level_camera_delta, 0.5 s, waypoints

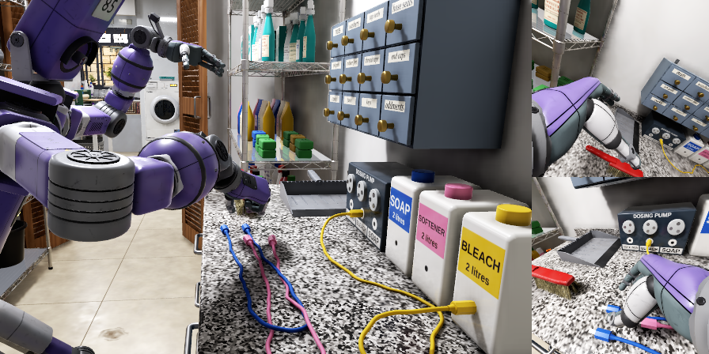R -39 271 921, -16 77 62, 97 0 24, 29, tips 15 16 124, 15 77 125, 6 44 74, -10 40 66. L -182 -51 1296, 53 51 -68, -80 2 -60, 96, tips 15 12 123, 21 -106 124, 4 -106 125, -13 -107 122. Base. Camera 338, 0 21 98, 100 -2 0

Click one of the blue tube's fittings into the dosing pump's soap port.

R500513503500500500493t500505500i500495500m500500500r500500499 L500500500500500500500 B500500500
